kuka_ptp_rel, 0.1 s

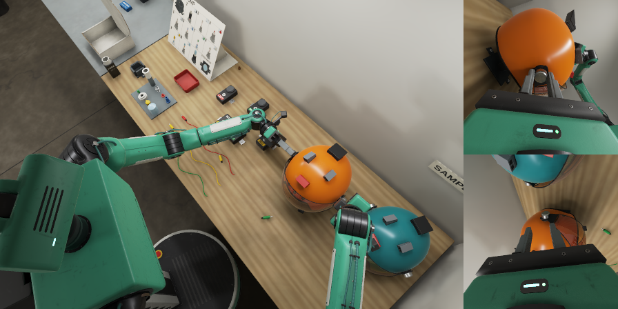R joints 74 42 -77 92 73 -61 -57, 721 -172 255, 41 34 -85, -85 -19 -49, 38. L joints 32 19 -22 63 -63 69 -26, 699 112 158, 20 -98 0, -41 -9 91, 27. Torso joints 741. Base. Camera 367 -309 1205, 11 45 -89, 89 -44 -12

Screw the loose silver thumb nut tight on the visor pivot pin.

L: PTP_REL {A1 -0.18, A2 -0.38, A3 0.78, A4 0.05, A5 -0.81, A6 0.37, A7 -8.51}
L: GRIP(20.7)
